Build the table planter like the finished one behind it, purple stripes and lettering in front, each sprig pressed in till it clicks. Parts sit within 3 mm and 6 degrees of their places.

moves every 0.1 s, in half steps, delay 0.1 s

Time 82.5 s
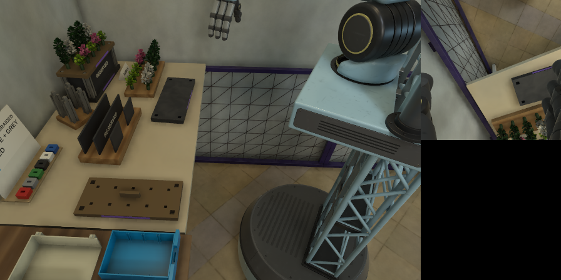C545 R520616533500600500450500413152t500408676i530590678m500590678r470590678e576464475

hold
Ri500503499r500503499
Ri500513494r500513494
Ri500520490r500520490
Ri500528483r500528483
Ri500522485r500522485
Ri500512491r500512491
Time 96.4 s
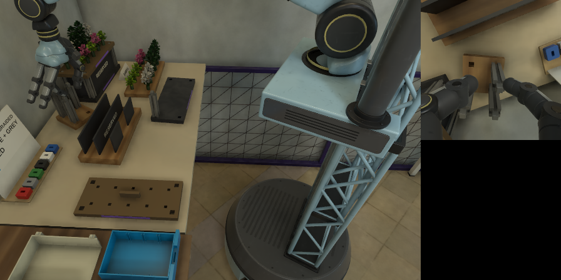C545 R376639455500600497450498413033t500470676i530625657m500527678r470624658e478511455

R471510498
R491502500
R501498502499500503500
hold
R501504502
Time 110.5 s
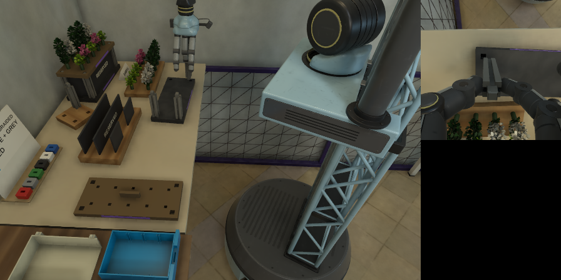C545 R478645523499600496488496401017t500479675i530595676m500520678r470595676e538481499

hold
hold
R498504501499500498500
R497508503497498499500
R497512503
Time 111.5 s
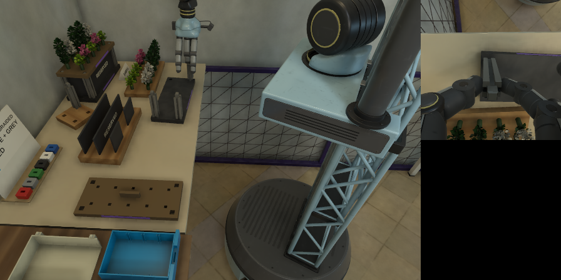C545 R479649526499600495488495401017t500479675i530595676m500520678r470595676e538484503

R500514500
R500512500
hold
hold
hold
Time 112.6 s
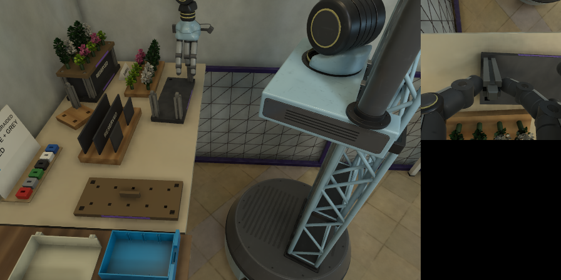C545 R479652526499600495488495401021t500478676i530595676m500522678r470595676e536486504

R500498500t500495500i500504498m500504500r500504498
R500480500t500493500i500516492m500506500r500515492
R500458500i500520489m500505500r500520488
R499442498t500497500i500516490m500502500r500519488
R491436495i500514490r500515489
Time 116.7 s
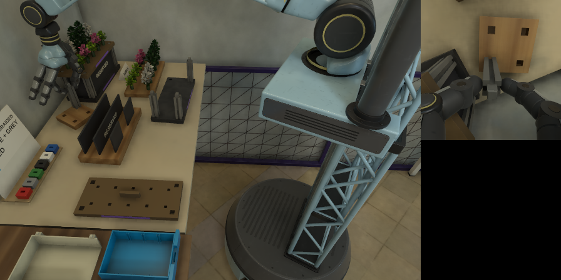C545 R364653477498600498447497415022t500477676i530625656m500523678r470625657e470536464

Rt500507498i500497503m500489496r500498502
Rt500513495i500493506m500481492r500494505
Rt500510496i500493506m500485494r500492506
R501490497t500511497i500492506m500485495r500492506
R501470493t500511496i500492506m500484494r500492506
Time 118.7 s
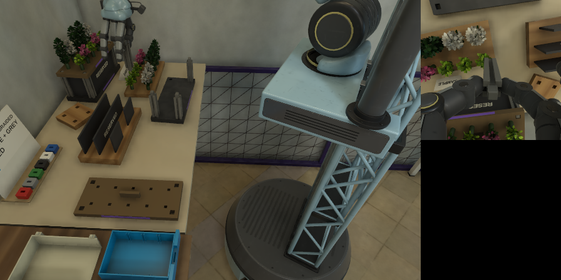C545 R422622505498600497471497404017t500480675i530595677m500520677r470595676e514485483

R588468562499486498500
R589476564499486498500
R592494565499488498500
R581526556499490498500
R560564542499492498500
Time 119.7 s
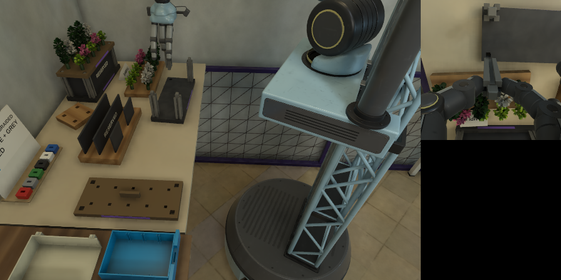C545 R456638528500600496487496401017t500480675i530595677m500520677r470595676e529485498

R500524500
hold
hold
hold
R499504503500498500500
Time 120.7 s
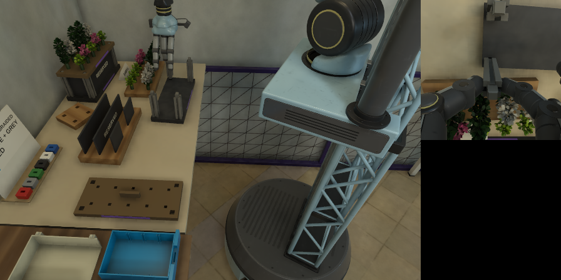C545 R455648529499600496489496401017t500480675i530595677m500520677r470595676e525491502

R500514500
R500512500
R500512500
R500510500
R500506500
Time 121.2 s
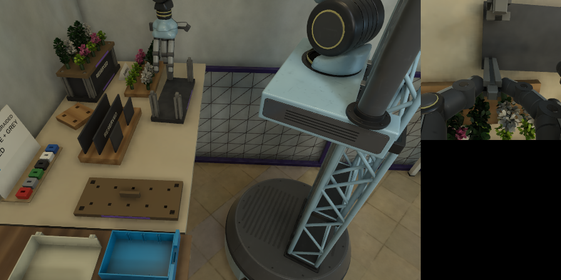C545 R455652529499600496489496401017t500480675i530595677m500520677r470595676e524493503

R500502500
hold
hold
R500498500t500509497m500485495
R500496500t500500499m500499500
Rt500499500m500501500
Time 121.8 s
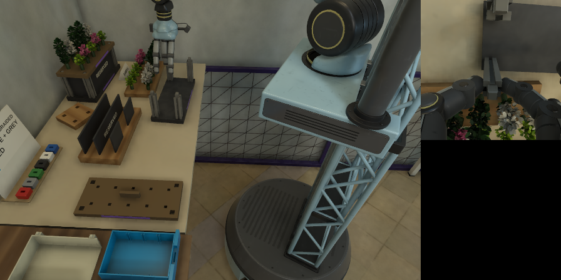C545 R455652529499600496489496401018t500479675i530595677m500520678r470595676e524494503

hold
Rt500500499
Rt500499500m500500499
Rt500495500i500502499m500504500r500502499
R500484500t500493500i500516491m500505500r500515492
R500462500t500498501i500530480m500501501r500530481
R500448496t500503501m500496501
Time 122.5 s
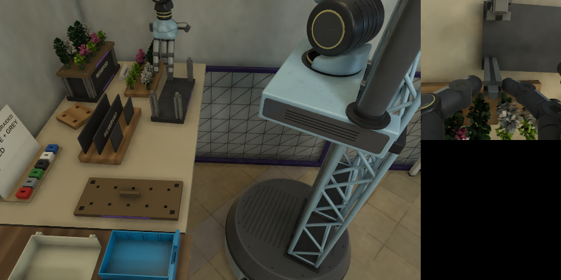C545 R455651529499600496489496401027t500474675i530598675m500525678r470598674e524493503

R499444492499504498500t500503500m500496500
R484454468499516498500t500505500m500495500
R466464438500530500500t500504499i500501500m500493498r500501499
R456478414500540500500t500501500i500501500m500499500
R453488407498544501500m500499500
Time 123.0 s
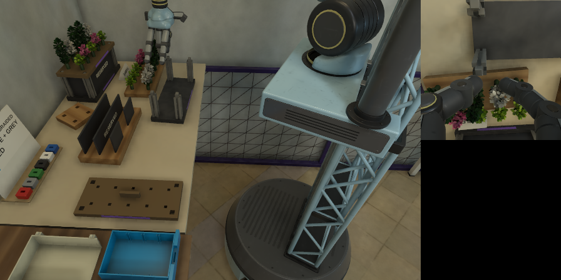C545 R452639522499600496477496403019t500477676i530624657m500520678r470624657e526485495

R453494407498546501500t500506498i500497503m500491497r500499501
R453498407497546499500t500500501i500500499m500500501r500501499
R449498404498546501500t500501500i500501499m500498500r500500499
R450498406498546501500t500499501i500503497m500504502
R455498406500544500500i500505496r500503498
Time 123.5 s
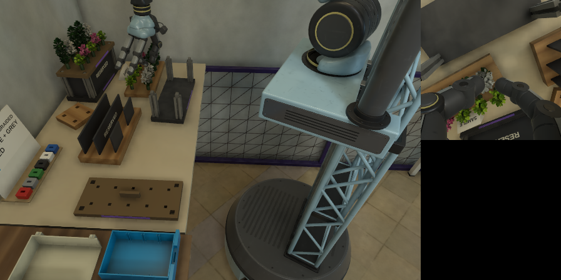C545 R439637497497600496439495421014t500479675i530621660m500516678r470623658e514481478

R453500407500544500500r500503497
R452500405498546501500i500502498r500504496
R452498405498546501500m500501500
R453498407501546502500r500501499e465500415
R452500405501544502500e466504412
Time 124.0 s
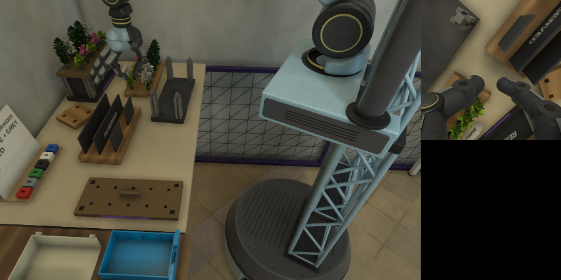C545 R426637472495600497412494454016t500479676i530625657m500518678r470624657e504481459

R454502405500544500500e468508416
R453504407498546501500e468512418
R454514411499544503500e466520421
R458530414501540502500
R468542437501530502500
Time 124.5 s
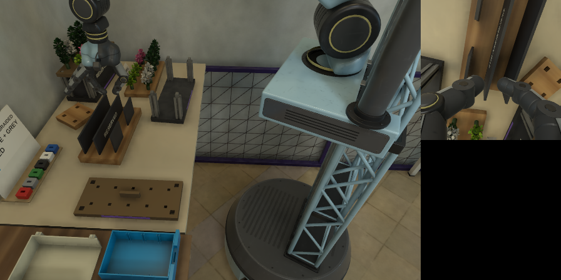C545 R413638448493600499400493494016t500479676i530624657m500519678r470625657e495484436

R483544466500516500500
R495530489500506500500
hold
R500500500
hold
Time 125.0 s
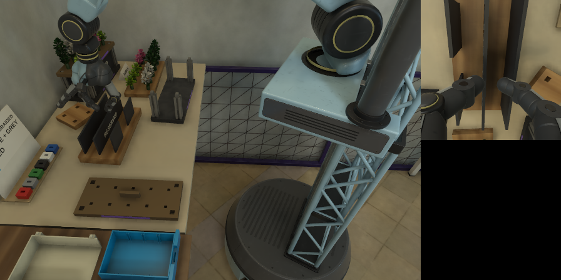C545 R408646439494600501401494510016t500479676i530624657m500519678r470625657e488490428

hold
hold
R510522502
R517546504499500503500t500501500m500498500
R512556503t500505500m500495500
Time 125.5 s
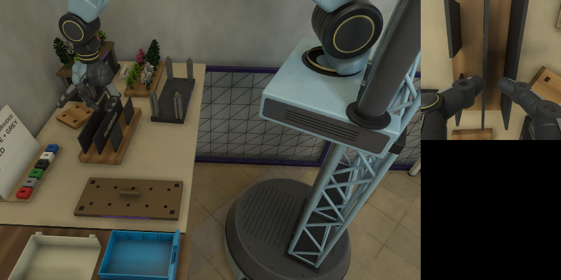C545 R409648439493600501401493509016t500479676i530624657m500519678r470625657e488491428

R504546500m500495500
R502528499t500505500m500494500
R500510500t500505500m500494500
Rt500505500m500494500
Rt500505500m500494500
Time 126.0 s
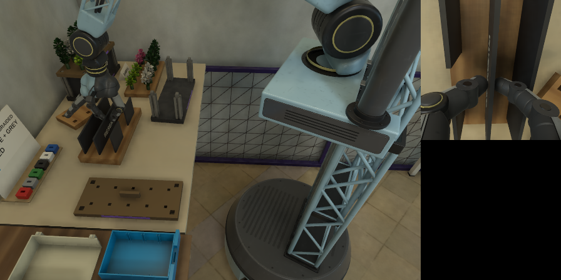C545 R410658439492600501401492509004t500484676i530624657m500512678r470625657e484496429

Rt500503499i500499501m500493497r500499501
Rt500510495i500494505m500482491r500495505
R500496500t500516491i500493506m500473484r500493506
R500478500t500518491i500492506m500472484r500493506
R500456500t500519491i500492506m500472484r500492506
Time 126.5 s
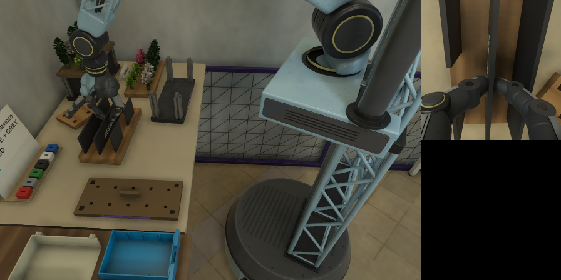C545 R410657439492600500401492509000t500487676i530620661m500509678r470621660e484495429

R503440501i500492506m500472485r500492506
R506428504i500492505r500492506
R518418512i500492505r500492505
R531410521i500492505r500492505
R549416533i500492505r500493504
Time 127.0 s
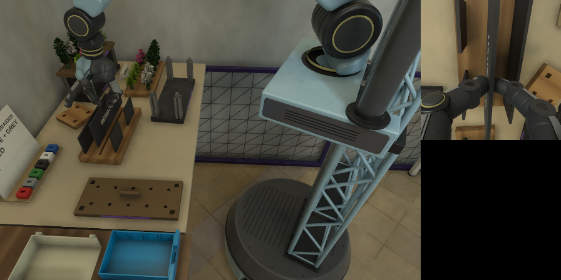C545 R412641440492600501401492509000t500487675i530608669m500509678r470610669e493485429

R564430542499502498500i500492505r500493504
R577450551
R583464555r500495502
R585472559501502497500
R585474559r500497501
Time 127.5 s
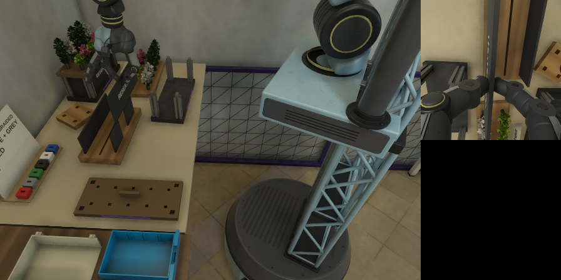C545 R430625451492600500401492510000t500487675i530599675m500509678r470600674e511470435

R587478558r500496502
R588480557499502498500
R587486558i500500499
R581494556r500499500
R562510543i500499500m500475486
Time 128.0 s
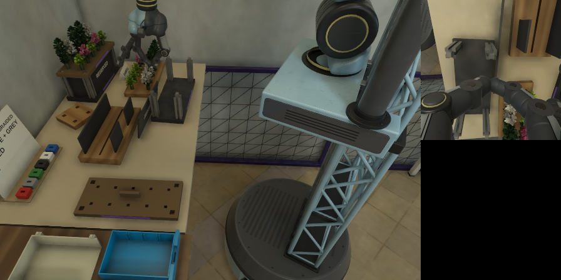C545 R453619467492600500401492512000t500489674i530598675m500506677r470595676e527460441

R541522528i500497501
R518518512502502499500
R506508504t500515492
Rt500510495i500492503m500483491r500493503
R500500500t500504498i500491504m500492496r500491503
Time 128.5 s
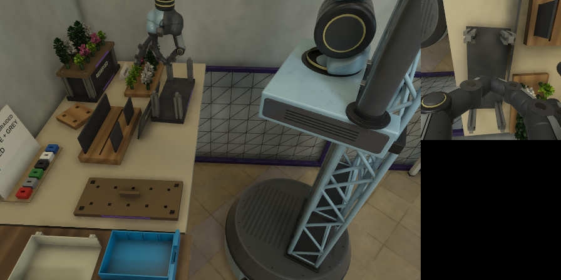C545 R463622473492600501401492513000t500489674i530595676m500506677r470594676e530459445

Rt500500499m500498498r500492503
Rt500491502i500497501m500510503r500497501
Rt500461510i500501500m500530509r500501500
Rt500438507i500503499m500564507r500503499
Rt500430499i500504499m500571500r500504499
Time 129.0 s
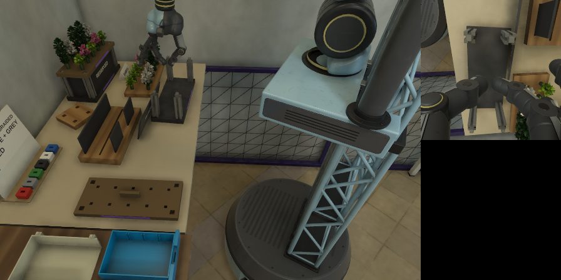C545 R463622473493600501401493513014t500479678i530587679m500516681r470587679e530459445

Rt500452495m500547496
Rt500470492m500524495
Rm500513495
Rt500492496
R498502501t500498498i500498500m500504497r500498500
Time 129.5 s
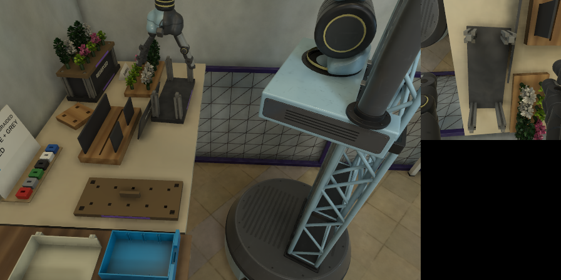C545 R463622473493600501401493513152t500410678i530591678m500586681r470591678e530459445

R488518499500500504500t500504499i500495500m500497499r500495500
R480536498500500511500t500508500i500492500m500492500r500492500
R472548497502502514500t500510499i500490499m500489499r500490499
R471550498503502516500t500510499i500490499m500490499r500490499
R470552496502502519500t500509499i500490499m500491499r500490500
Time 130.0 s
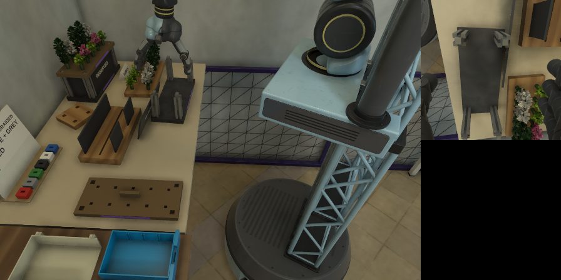C545 R459629473487599502402487513143t500415677i530582679m500582679r470582678e525462447

R472552495502502519500t500507500i500490500m500491500r500490500
R472552497503502516500t500506500i500490500m500490500r500489500
R472552497502500514500t500507500i500489500m500489500r500488500
R476550495502500514500t500507500i500489500m500489500r500488500
R482542499501502513500t500508500i500488500m500489500r500489500
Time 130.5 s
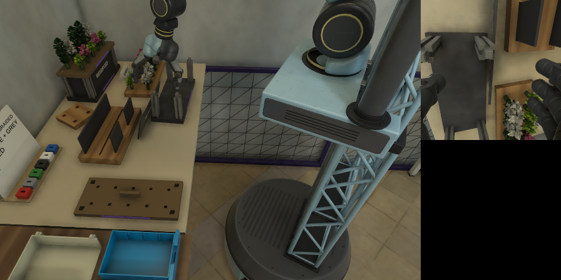C545 R451643472473596504405473514116t500427676i530566678m500566678r470565678e516471457

R491524500t500508500i500488500m500488500r500489500
Rt500509500i500488500m500488500r500489500
Rt500510500i500488500m500488500r500488500
Rt500510499i500488500m500488500r500488500
R500500500t500511499i500488500m500488500r500488500
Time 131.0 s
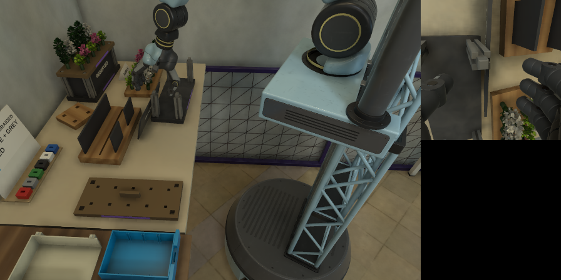C545 R448648472468595505407467514088t500438676i530548678m500549678r470548678e512475462

Rt500510500i500489500m500488500r500488500
Rt500510500i500489500m500488500r500488500
Rt500511500i500488500m500488500r500488500
Rt500512500i500488500m500488500r500488500
Rt500512500i500488500m500489500r500488500
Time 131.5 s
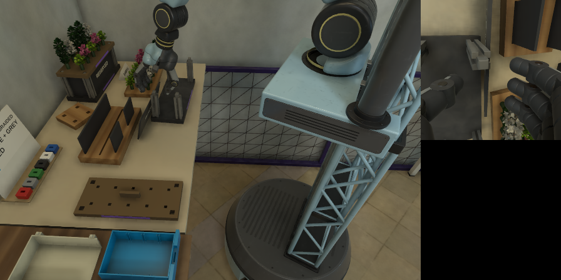C545 R448648472468595505407467514056t500452676i530531678m500532678r470531678e512475462

Rt500512500i500495500m500495500r500495500
Rt500512500i500495500m500494500r500495500
Rt500512500r500498500
Rt500512500m500497500
Rt500502500i500498500m500498500r500499500
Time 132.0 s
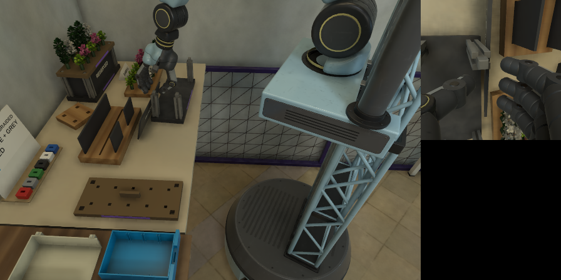C545 R448648472468595505407467514028t500469676i530520678m500520678r470520678e512475462

Rt500506498i500495499m500496499r500495499
Rt500502500i500499500m500500499r500499500
Rt500504500i500501500m500501500r500501500
Rt500503501
Rt500503499i500499500m500499500r500499500
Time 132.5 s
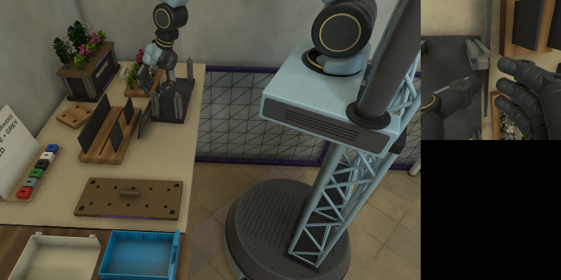C545 R448648472468595505407467514019t500476675i530517678m500518677r470518678e512475462

Rt500508497i500495499m500495499r500495499
Rt500501500i500500499m500499500r500501500
R500504500i500502500m500502500r500502500
R498524501r500503501
R495546502t500499501i500500501m500499501r500499501
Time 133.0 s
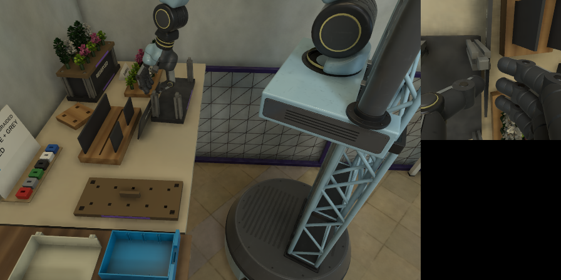C545 R448649472468595505407467514015t500480675i530518677m500518678r470518678e512475462

R490554502t500503501i500497501m500496501r500496501
R492546501t500504500i500496500r500495500
R496526500t500505500i500495500m500494500r500494500
Rt500505500i500495500m500494500r500494500
Rt500505500i500495500m500494499r500494499
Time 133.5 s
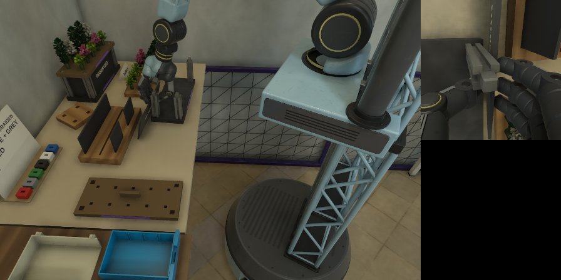C545 R446660472468595505406468514007t500483676i530514678m500513679r470514679e504484466

Rt500505500i500495500m500498499r500494499
Rt500501500i500498500r500499499
Rt500506497i500496498m500495498r500496498
R500496500t500513494i500493497m500491497r500492497
R494478501t500519491i500490495m500488496r500489496
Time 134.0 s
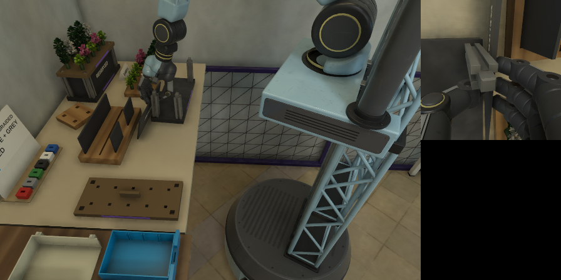C545 R446659472468595505407467514002t500486676i530511678m500511678r470510678e504484466

R489456500t500518491r500490496
R489438500t500518491i500490496
R494426501i500490496
R498408501
R504394500501500497500
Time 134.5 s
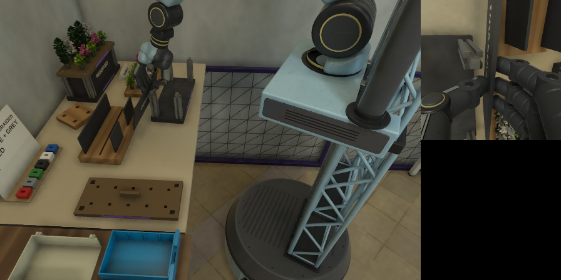C545 R444645472468595505407467514000t500487675i530510678m500510678r470509678e511475461

R517390504499498494500
R533398505499498487500e575444441
R560426513496498476500e556460447
R579458511495496467500
R574492514495498469500
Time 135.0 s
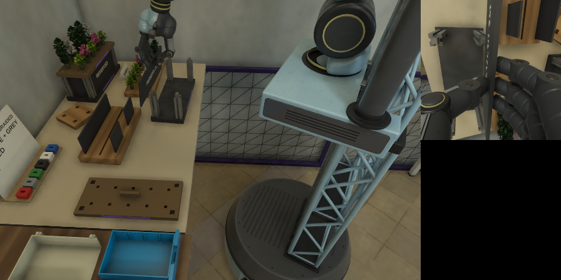C545 R454621473479598503403479513000t500487675i530510678m500510678r470509678e530460446

R558512512498498475500
R531514506
R510506502499500494500
hold
hold
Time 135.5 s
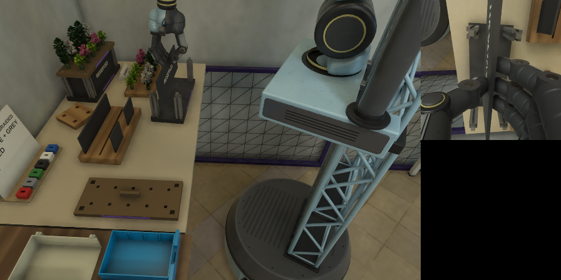C545 R464622475493600501401493512000t500487675i530510678m500510678r470509678e530459445

hold
hold
R512500523
R523502547499498503500
R529502566500498504500
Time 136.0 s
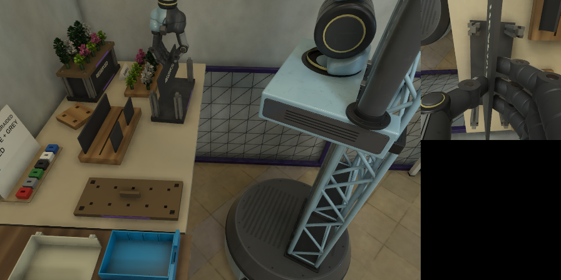C545 R466622478494600501401493512000t500487675i530510678m500510678r470509678e530460445

R531500571500498504500
R531500571500498504500
R531500570500500504500
R527506562
R521512548501500502500
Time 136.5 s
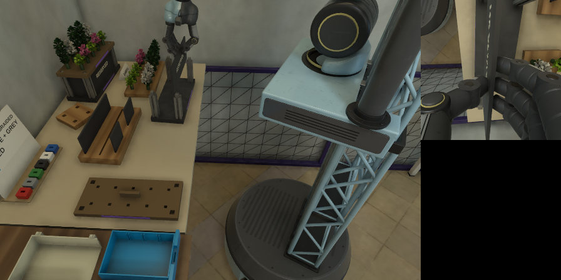C545 R474623497489599501401489511000t500487675i530510678m500510678r470509678e535460456

R511516526501498502500
R505516507
R502518499
R499520498
R500522500
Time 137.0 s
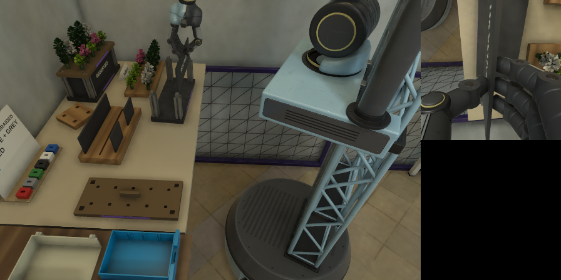C545 R476627501489599501401489510000t500487675i530510678m500510678r470509678e535462462

R500520500
R500512500
hold
hold
hold
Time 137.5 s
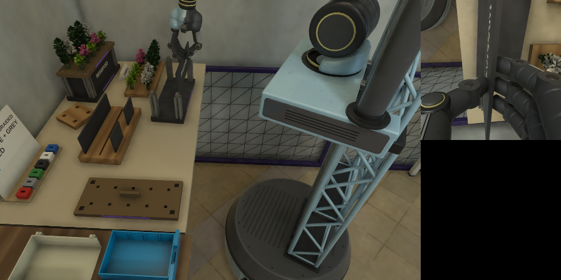C545 R476631501489599501401489510000t500487675i530510678m500510678r470509678e532464464

R500516500
R500536500
R500554500
R500560500
R500562500
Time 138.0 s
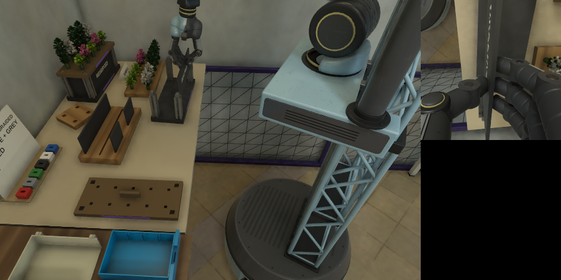C545 R476639501489599501401489510000t500487675i530510678m500510678r470509678e528467468

R501558502
R501548502
R502538499
R501526497
R502518499
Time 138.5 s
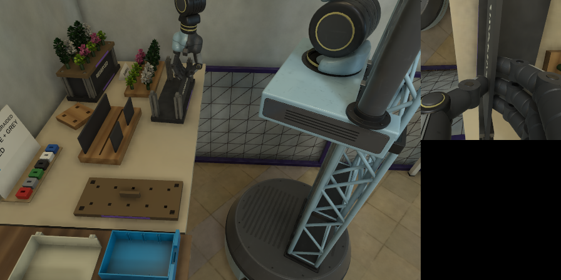C545 R476653501489599501401489510000t500487675i530510678m500510678r470509678e520476476

R500508500
hold
hold
Rt500509496i500494498m500495498r500496498
R502500499t500499500i500499500m500499500r500499500
Ri500501500m500501500r500501500
